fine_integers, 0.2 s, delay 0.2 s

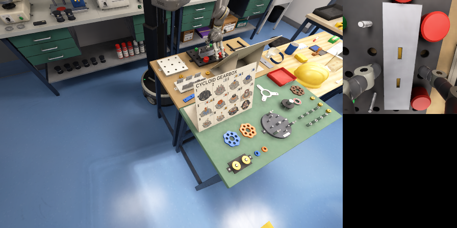R 510 -23 885, 4 -1 -100, 89 -46 5, 64, tips 0 -45 176, 30 124 157, 0 43 178, -30 124 157. Base. Camera 852 -1098 1588, -29 45 -84, 81 59 4
50974,-2338,88476,26535,16147,468,6438,0,-4495,17588,3034,12443,15729,0,4274,17825,-3034,12445,15715,0,0,0

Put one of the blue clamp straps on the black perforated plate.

51224,-2852,93256,26536,16158,463,6458,0,-4492,17590,3034,12426,15747,0,4275,17828,-3034,12443,15718,4,0,3
